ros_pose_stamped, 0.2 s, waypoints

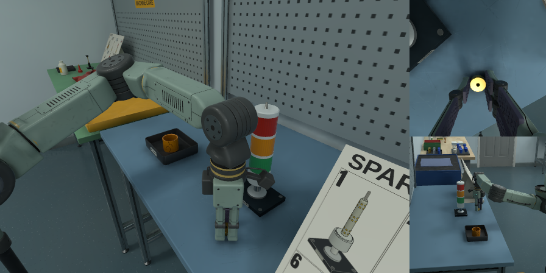R 680 -150 20, 0 0 -100, -36 -93 0, 26. Base. Camera 536 -465 429, 27 83 -49, 95 -32 -2
pose: {position: {x: 0.6800, y: -0.1500, z: 0.0203}, orientation: {x: -0.983, y: 0.185, z: -0.001, w: 0.002}}
gripper: {position: 0.0259}
base: {forward: 0.0000, left: 0.0000, turn_left: 0.000}

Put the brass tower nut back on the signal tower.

pose: {position: {x: 0.6800, y: -0.1500, z: 0.0453}, orientation: {x: -0.993, y: 0.121, z: -0.001, w: 0.002}}
gripper: {position: 0.0196}
base: {forward: -0.0001, left: 0.0000, turn_left: 0.000}
